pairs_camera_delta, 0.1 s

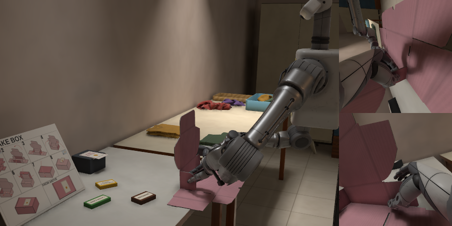R 106 236 1939, -50 58 -64, -86 -39 32, 71, tips 12 10 135, 25 97 136, 7 99 135, -12 97 132. L 88 280 1689, -76 50 42, -47 2 -88, 0, tips 18 -46 132, 24 -59 134, 6 -58 133, -11 -56 131. Base. Camera 1429, 2 -98 -19

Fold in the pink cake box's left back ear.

R: position x=+6 y=+0 z=-2 rotation rx=-0.9 ry=-0.9 rz=-0.6 grip=+1 thumb thumb_x=-1 thumb_y=-4 thumb_z=-1 index index_x=+0 index_y=+2 index_z=-1 middle middle_x=+0 middle_y=-2 middle_z=+0 ring ring_x=+0 ring_y=-2 ring_z=+0 | L: position x=+0 y=+1 z=+0 rotation rx=-0.1 ry=+0.0 rz=+0.1 thumb thumb_x=+2 thumb_y=-31 thumb_z=-17 index index_x=-3 index_y=+24 index_z=-13 middle middle_x=+0 middle_y=+3 middle_z=-1 ring ring_x=-1 ring_y=+0 ring_z=+0 | base forward=+0 left=+0 turn_left=+0.0
